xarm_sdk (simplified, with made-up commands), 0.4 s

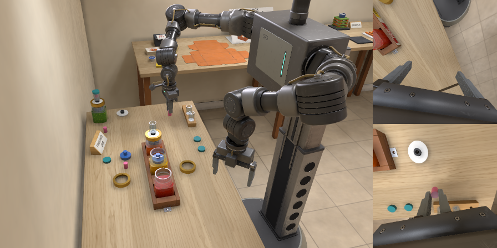R 452 -336 975, 1 0 -100, 3 -100 0, 18. L 429 310 1093, 0 0 -100, -68 73 0, 110. Base. Camera 838 982 1832, -28 -77 -57, -94 33 1
right.set_servo_cartesian([451.6, -335.6, 974.9, -179.8, -0.4, 1.7])
right.set_gripper_position(139)
left.set_servo_cartesian([428.9, 309.9, 1092.8, -180.0, 0.1, -137.0])
left.set_gripper_position(850)
base.move(0.0, 0.0, 0.0)

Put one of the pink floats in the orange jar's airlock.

right.set_servo_cartesian([500.3, -268.7, 1033.1, -180.0, -0.1, 16.0])
right.set_gripper_position(102)
left.set_servo_cartesian([429.6, 310.4, 1092.6, -180.0, 0.0, -137.0])
